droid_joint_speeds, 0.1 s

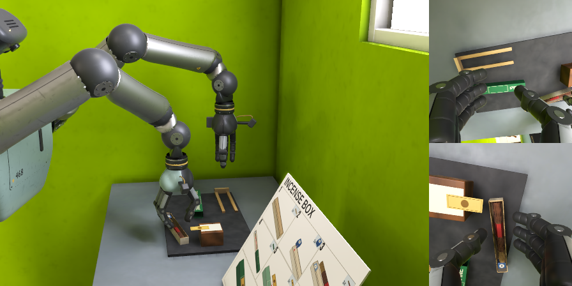R joints 124 -15 -123 86 -50 35 -14, 476 127 69, 0 -1 -100, -88 -47 0, 36, tips 0 -28 145, 23 26 147, 0 26 147, -23 26 147. L joints 131 -16 129 87 66 40 -67, 583 343 171, 0 0 -100, 0 -100 0, 39, tips 0 29 145, 23 -28 147, 0 -28 147, -23 -28 147. Torso joints 592. Base. Camera 705 -1079 637, -10 95 -28, 99 11 0

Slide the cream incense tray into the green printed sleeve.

[-0.15, 0.00, 0.03, -0.06, -0.10, -0.11, -0.08, 0.71, 0.000, 0.000, 0.000, 0.000, 0.000, 0.000, 0.000, 0.000, 0.000, 0.000, 0.000, 0.000, -0.01, 0.00, 0.00, 0.00, 0.00, 0.00, 0.00, 0.69, 0.000, 0.000, 0.000, 0.000, 0.000, 0.000, 0.000, 0.000, 0.000, 0.000, 0.000, 0.000, 0.003, 0.000, 0.000, 0.00]
